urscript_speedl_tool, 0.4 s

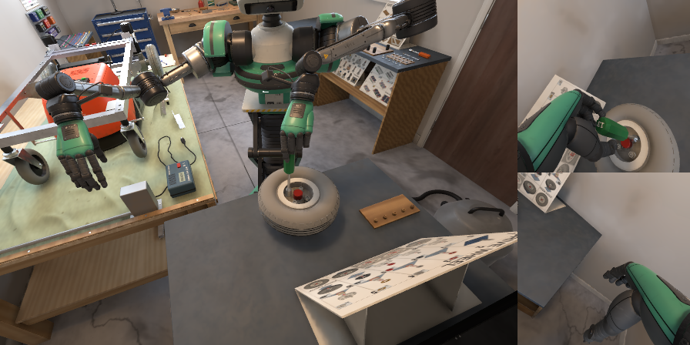R -448 409 471, 0 100 0, 39 0 -92, 95, tips 15 -8 124, 21 102 126, 4 102 125, -12 103 122, -27 100 104. L 55 421 523, -1 100 0, 33 1 94, 27, tips 15 -18 124, 15 -76 125, 6 -43 74, -10 -40 66, -22 -39 60. Base. Camera 690, -5 69 73, 100 7 0

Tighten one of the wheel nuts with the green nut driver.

speedl(in_tool([0.000, 0.000, 0.000, 0.00, 0.00, 0.00]), a=5) # right
rq_move(2) # right
set_thumb([0.000, 0.000, 0.000]) # right
set_index([0.000, 0.000, 0.000]) # right
set_middle([0.000, 0.000, 0.000]) # right
set_ring([0.000, 0.000, 0.000]) # right
set_little([0.000, 0.000, 0.000]) # right
speedl(in_tool([0.001, -0.001, -0.072, 0.00, 0.00, 0.00]), a=5) # left
rq_move(183) # left
set_thumb([0.000, 0.000, 0.000]) # left
set_index([0.000, 0.000, 0.000]) # left
set_middle([0.000, 0.000, 0.000]) # left
set_ring([0.000, 0.000, 0.000]) # left
set_little([0.000, 0.000, 0.000]) # left
set_base([0.000, 0.000, 0.000])
